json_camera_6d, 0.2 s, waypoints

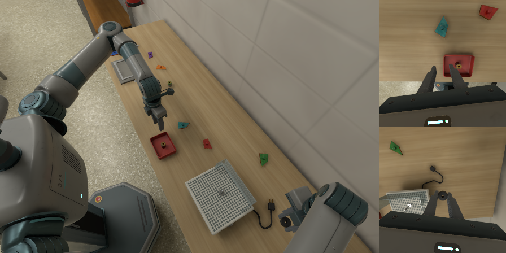R 309 306 612, -1 56 83, 27 80 -53, 29. L -156 -8 965, 0 56 83, 61 66 -44, 42. Base. Camera 902, 1 -56 -83
{"right": {"position": [0.309, 0.306, 0.612], "rotation": [0.963, -0.219, 0.158, 0.270, 0.801, -0.534], "gripper": 0.029}, "left": {"position": [-0.156, -0.008, 0.965], "rotation": [0.792, -0.503, 0.347, 0.611, 0.656, -0.443], "gripper": 0.042}, "base": [0.000, 0.000, 0.000]}

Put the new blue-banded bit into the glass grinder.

{"right": {"position": [0.309, 0.305, 0.611], "rotation": [0.963, -0.219, 0.158, 0.270, 0.801, -0.534], "gripper": 0.000}, "left": {"position": [-0.174, -0.060, 1.003], "rotation": [0.791, -0.504, 0.348, 0.612, 0.658, -0.438], "gripper": 0.042}, "base": [0.000, 0.000, 0.000]}
